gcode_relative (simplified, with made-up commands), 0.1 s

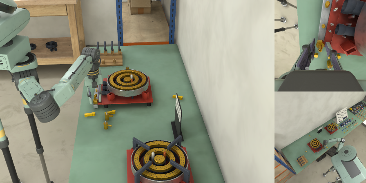R 539 73 53, 0 0 -100, 92 39 0, 32. Base. Camera 1027 -1223 1005, -17 81 -56, 98 19 -1

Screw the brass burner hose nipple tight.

G91 G1 X-0.1 Y-0.4 Z0.2 A-0.1 B-0.1 C12.1 S32.5
